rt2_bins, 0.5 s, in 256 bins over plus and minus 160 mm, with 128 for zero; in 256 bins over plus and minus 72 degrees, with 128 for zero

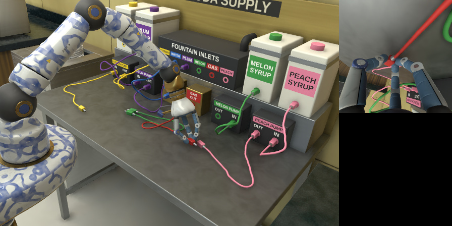R 533 -281 29, -3 -51 -86, 99 -13 5, 11, tips 0 -27 147, 6 3 147, -6 3 148. Base. Camera -230 -817 648, 66 57 -49, 67 -74 4

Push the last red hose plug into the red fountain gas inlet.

0 153 148 172 143 130 184 212 128 141 121 114 120 114 142 120 113 128 128 128
